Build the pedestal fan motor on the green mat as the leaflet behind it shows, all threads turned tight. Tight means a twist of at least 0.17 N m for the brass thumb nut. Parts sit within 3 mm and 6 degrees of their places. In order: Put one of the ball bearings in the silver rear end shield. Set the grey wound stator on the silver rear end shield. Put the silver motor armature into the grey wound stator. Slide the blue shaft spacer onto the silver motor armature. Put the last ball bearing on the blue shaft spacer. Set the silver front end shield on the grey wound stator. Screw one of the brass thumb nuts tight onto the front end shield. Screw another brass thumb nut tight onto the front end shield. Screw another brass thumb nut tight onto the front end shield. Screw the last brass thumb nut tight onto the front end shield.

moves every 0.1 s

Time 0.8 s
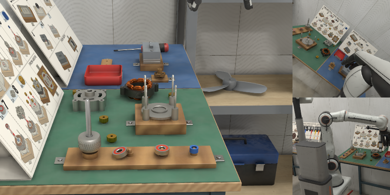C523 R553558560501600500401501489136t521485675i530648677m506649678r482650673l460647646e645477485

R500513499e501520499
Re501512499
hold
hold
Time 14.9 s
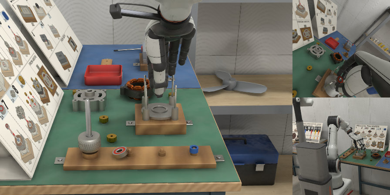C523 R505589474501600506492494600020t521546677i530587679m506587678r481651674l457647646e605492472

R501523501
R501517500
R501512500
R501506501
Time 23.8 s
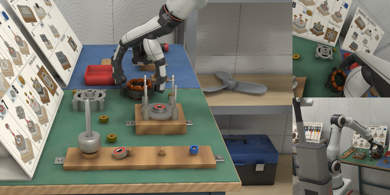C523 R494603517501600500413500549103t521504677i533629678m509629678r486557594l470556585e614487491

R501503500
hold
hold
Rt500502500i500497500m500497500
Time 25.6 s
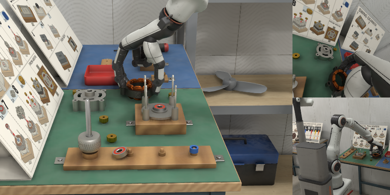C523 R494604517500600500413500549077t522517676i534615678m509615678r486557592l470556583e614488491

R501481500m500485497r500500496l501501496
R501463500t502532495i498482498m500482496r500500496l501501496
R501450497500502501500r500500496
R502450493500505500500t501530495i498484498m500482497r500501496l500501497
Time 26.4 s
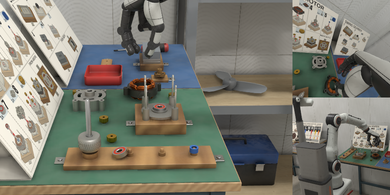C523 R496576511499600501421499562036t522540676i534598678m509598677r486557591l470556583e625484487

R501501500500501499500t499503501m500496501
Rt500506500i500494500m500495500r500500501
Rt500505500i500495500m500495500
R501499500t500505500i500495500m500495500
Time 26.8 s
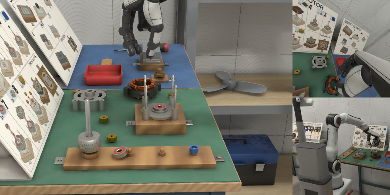C523 R496577511500600501422500562026t521544677i534591678m509592678r486557594l470556584e625484487

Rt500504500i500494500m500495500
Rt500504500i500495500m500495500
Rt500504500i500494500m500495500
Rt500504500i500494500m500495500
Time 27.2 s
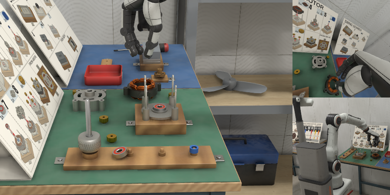C523 R496577511500600501422500562014t522549677i534585678m509585678r486557594l470556584e625484487

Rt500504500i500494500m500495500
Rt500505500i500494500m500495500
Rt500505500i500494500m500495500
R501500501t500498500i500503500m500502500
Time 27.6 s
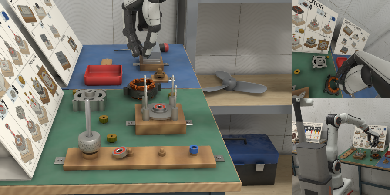C523 R496577511500600501422500562002t522555677i534577679m509579678r486557594l470556584e625484487

R501508506500494500500t500490500i500512500m500509500
R501517512500488500500t500484500i500515501m500515500
R501521516500486500500t500482500i500515500m500517500
R500520516499486500500t500482500i500517499m500517500
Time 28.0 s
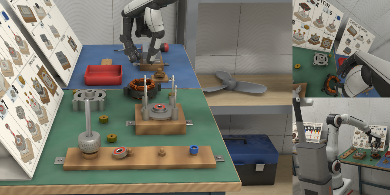C523 R496583515501600501414500551031t522540677i534592679m509593678r486557594l470556584e624485489

R500513511499491501500t500482500i500519499m500517500
R501504505500497501500t500482500i500519500m500517500
Rt500482500i500518500m500517500
Rt500483500i500517500m500517500
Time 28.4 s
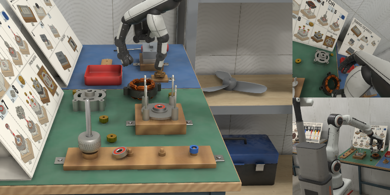C523 R496586518501600501410500543076t522518677i534616678m509615678r486557594l470556584e623485490

Rt500486500i500513500m500514500
hold
hold
R501514500
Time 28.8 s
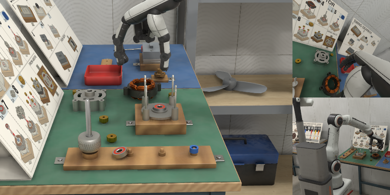C523 R496586518501600501410500544103t521504677i534628678m509629678r486557594l470556584e623485490

R501528500
R500531499
R501525500500500501500
R501522500
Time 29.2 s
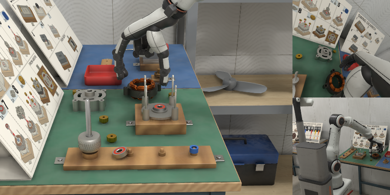C523 R496598517501600501410500543104t521503677i534628678m509629678r486557594l470556584e618486491

R501519500
R501510500
R501503500
R501499500
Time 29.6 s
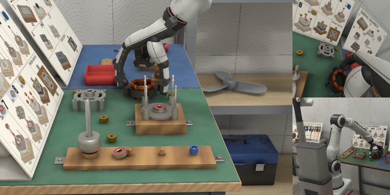C523 R496604517500600500410500543104t521503677i534628678m509629678r486557594l470556584e616487491

hold
Rt500502500i500498500m500497500
Rt500504500i500496500m500495500
hold
Rt500504500i500496500m500495500
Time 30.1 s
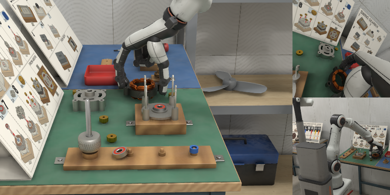C523 R496604517500600500410500543097t522507677i534625678m509625678r486557594l470556584e616487491

Rt500503500i500496500m500495500
Rt500503500i500496500m500495500
Rt500504500i500496500m500495500
Ri500496500m500495500
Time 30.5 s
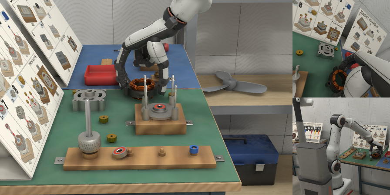C523 R496604517500600500410500543088t522510677i534620678m509619678r486557594l470556584e616487491

Rt500504500i500496500m500495500
Rt500504500i500496500m500495500
Rt500504500i500495500m500500499
Rt500504500i500495500
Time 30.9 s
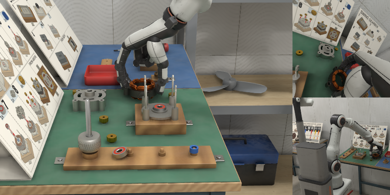C523 R496604517500600500410500543080t522515677i534615678m509616678r486557594l470556584e616487491

Rt500499500i500500499m500499500
Rt500510499i499495499m500492499r500500498l500500499
Rt501523498i499489499m500487498r500500496l501500496
Rt502532496i499484499m500484497r500500496
R501496500r500500496l501501496
R501480500t501532495i498482498m500482496r500500496l501501496
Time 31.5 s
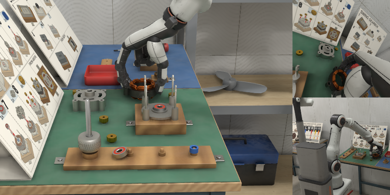C523 R496604517500600500410500544075t522518677i534614678m509615678r486557589l470556580e616487491

R501462500r500501496
R501449497500502501500r500501496l500501497
R502447492500506500500r500501496l500501497
R504451485500511500500
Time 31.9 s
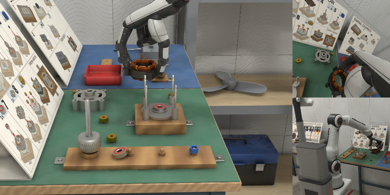C523 R497587516500600500412500547075t521517677i534614678m509614678r486558584l469558576e624485489

R505458479500515500500t502533495r500501496l500501497
R506468475500517500500
R507477475500518499500
R507483475500518499500r499502499l500501499
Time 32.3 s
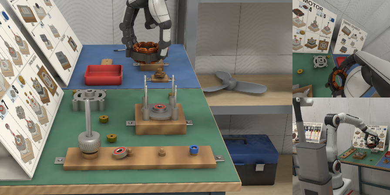C523 R499574506499600500426499568075t521517677i534614678m509614678r486558581l469559573e628484486

R507487474500518499500
R507491474500518499500
R507493474500519499500t503533494r500502499
R507493474500519499500
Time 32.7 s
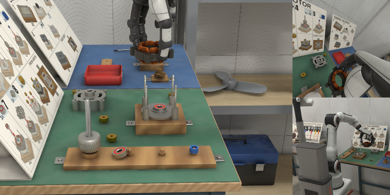C523 R502571495500600500448499586075t521517677i534614678m509614678r486560580l469560573e624485483

R506493474500518499500
R507494474500518499500
R507495475500518499500
R507495474499518499500
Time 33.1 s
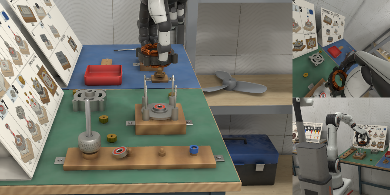C523 R504569483500600501474499597075t522517677i534614678m509614678r486561579l469560572e617487479

R507499475499517500500
R505511482500513500500
R503521489500508499500
R502515496499504499500
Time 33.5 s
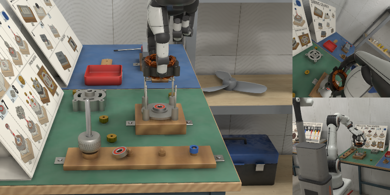C523 R506574475500600501493499600075t522517677i534614678m509614678r486561579l469560572e610490474

R502504500
hold
hold
hold
hold
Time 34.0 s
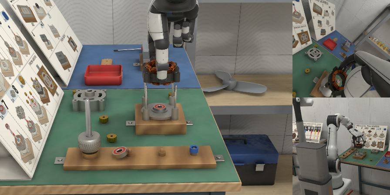C523 R506576475500600500495500600075t522517677i534614678m509614678r486561579l469560572e610490474

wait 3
R500497501
R500499502
R500501502500501500500
R501502501
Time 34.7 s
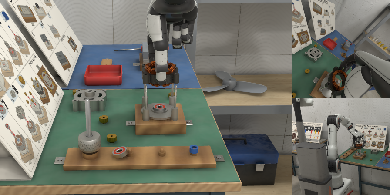C523 R506577475500600500496500600075t522517677i534614678m509614678r486561579l469560572e609490474

R501502500
R501502501
R501502501
R501502501
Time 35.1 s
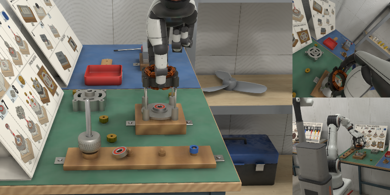C523 R506579475500600500496500600075t522517677i534613678m509614678r486561579l469560572e609490474

R501501501
R501499501
hold
hold
R501507501
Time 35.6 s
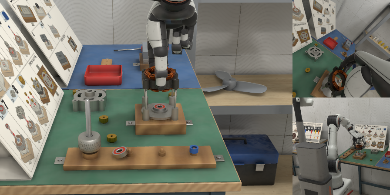C523 R506580475500600500496500600075t522517677i534613678m509614678r486561579l469560572e608491474

R501517501
R501522501
R501519501
R501514501
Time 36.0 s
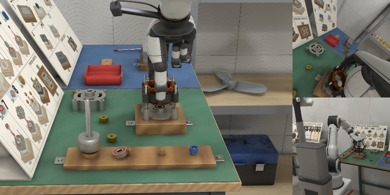C523 R506590475501600500495500600075t522517677i534613678m509614678r486561579l469560572e606492473

R501509501500500500500
R501503501
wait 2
R501499501t501525497i499488499m500487497
Rt500508500i500496500m500496500
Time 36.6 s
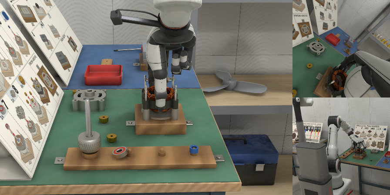C523 R506593475500600500495500600076t522517677i534613678m509614678r486561579l469560572e605492473

R501498501t500499500i500501500m500501500
R501495501t500499500i500501500m500501500
R501484500t500499500i500502500m500502500
R501473500t500499500i500502500m500502500
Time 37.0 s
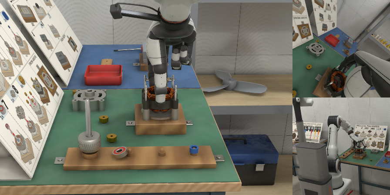C523 R506588475500600500495500600080t522514677i534615678m509616678r486561579l469560572e606492473

R501468500t500496500i500506500m500505500r500499502l500499502
R501470501t500493500i500509500m500509500r500500505l500500504
R501482501m500507500r500499506l501498505
R501494501t500497500r500495506l502497508
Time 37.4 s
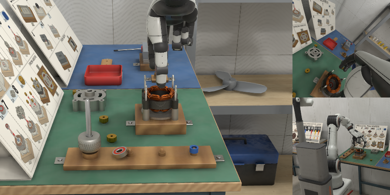C523 R506578475500600500495500600095t522508677i534624678m509624678r486560585l469558577e609490474

Rr500496506
Rr500499506l500500504
Rr500501502l500499502
Rt500498500i498504500m500493498
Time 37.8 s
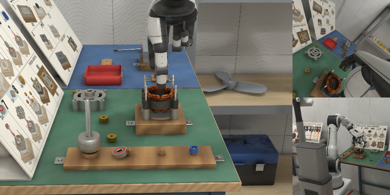C523 R506578475501600500495500600095t522508677i534624678m509624678r486557591l469557583e609490474

Rt500491501i495512501m498469486
Rt500483500i492517500m498448460r500500501l501500501
Rt500482499i492514499m500449443r500500503
Rt500486497i495510498m499472447
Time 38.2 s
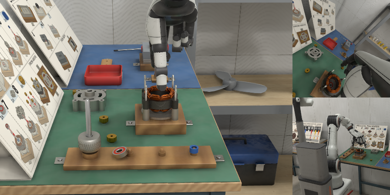C523 R506578475501600500495500600094t521488676i527642678m507566628r486557592l470556584e609490474

Ri495509497m500490474l500500501
Ri497504498m502497490
Rt500499500i497501499m501499494
hold
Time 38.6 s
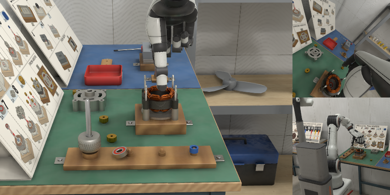C523 R506578475501600501495500600097t521484675i522643678m509561607r486557593l470555585e609490474

Rm500501497
hold
hold
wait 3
R491496489501493500500t500507501i500499500
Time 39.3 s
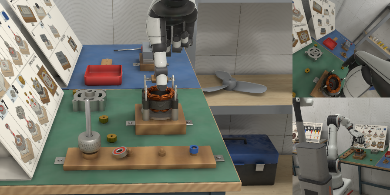C523 R506578475501600501494499600097t522484675i521643678m509562606r486557593l470555585e609490474

R481494477501486501500t500512501i500494500
R478494471501483501500t500515501i500491500
R479494472501483501500t500513500i500492499
R478494473501483501500t500513500i500491499
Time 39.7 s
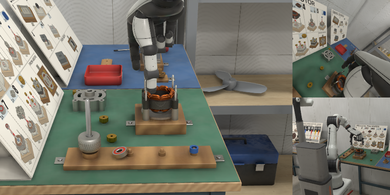C523 R496576463500600503470497595073t522502677i522632678m509562606r486557593l470555585e605493470

R478494472500483501500t500513500i500489500
R479494473500484502500t500513500i500488500
R479493473500484502500t500512500i500488500
R478493473500483502500t500510496i500488495
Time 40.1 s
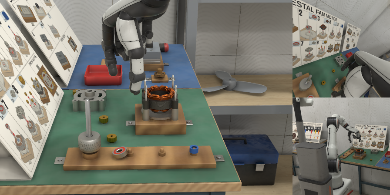C523 R486574451499600505447496585050t522518676i522616678m509562606r486557593l470555585e602495466

R478494473500483502500t500509491i500488488
R478494472500483502500t500510483i501488480
R478494472500483502500i502489484
R478493473500483502500t500503491i502490491
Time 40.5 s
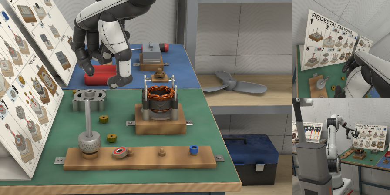C523 R475571439497600506428494569029t522530660i523599657m509562606r486557593l470555585e598499463

R480493476500485502500t502506494i502490498
R488495485500490502500t502511496i501495500
R496498495t502510497i501495500
Rt501507499i500496500
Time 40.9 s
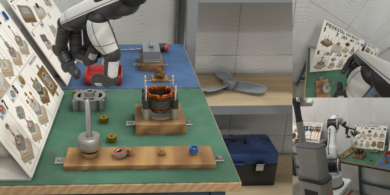C523 R471570433495600506420492560015t524540655i525591657m509562606r486557593l470555585e596501461

Rt500502500
R501499501499500500500t500501500
Rt500502500
R501502502t500500499i500498499
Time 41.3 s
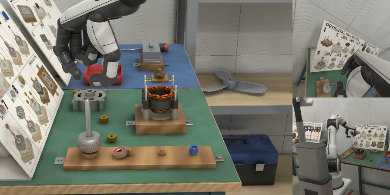C523 R471570433495600505420493560011t524543655i525589657m509562606r486557593l470555585e596501461

R501516502t500501500i500499500
R501531501t500501499i500498499m500500499
R501534501t500502500i500501500m500501500
R501528501m500500501
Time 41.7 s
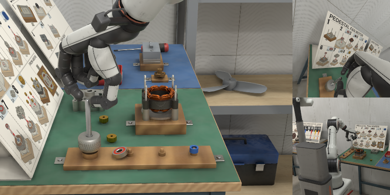C523 R471583433495600505420493560010t524544654i525589656m509562605r486557593l470555585e595502461

R501514501499500501500i500501500m500500501
hold
hold
hold
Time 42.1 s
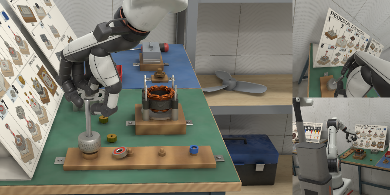C523 R471585433494600504420493560010t524544654i525590656m509562606r486557593l470555585e595502461

R501499501t500502500i500498500
Rt500505500i500495500
hold
Ri500495500
Rt500502500i501495500
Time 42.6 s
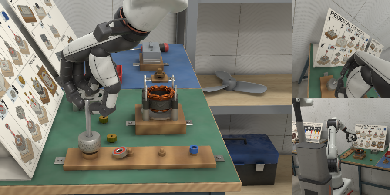C523 R471585433494600504420493560002t524549655i525584657m509562606r486557593l470555585e595502461

Rt500502500i501495500
Rt500503500i501495500
Rt500503500i500495500
Rt500499500i500495500
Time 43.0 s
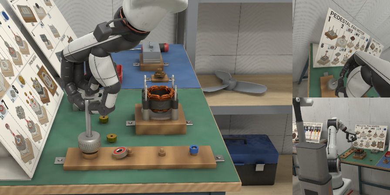C523 R471585433494600504420493560000t524551655i526579657m509562606r486557593l470555585e595502461

Rt500501499i500498499m500500499
Rt501506497i501495496m500500496r500500497l501500497
Rt502511495i502492494m500499495r500500496l501501496
R501497501t502511495i502491495m500500495r500500496
